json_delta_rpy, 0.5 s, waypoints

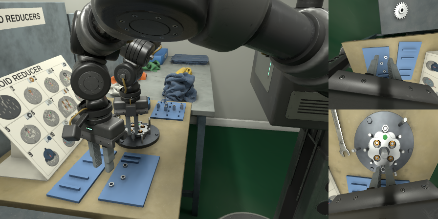R 538 69 902, 0 0 -100, -95 -31 0, 13. L 520 330 967, 0 0 -100, 96 -29 0, 26. Base. Camera 300 713 1306, 17 -89 -43, -98 -19 0

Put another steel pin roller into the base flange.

{"right": {"position": {"x": 0.1, "y": -0.8, "z": -6.8}, "rotation": {"roll": 0.1, "pitch": -0.1, "yaw": -0.3}, "grip": 0.06}, "left": {"position": {"x": 0.2, "y": -0.3, "z": 0.4}}}
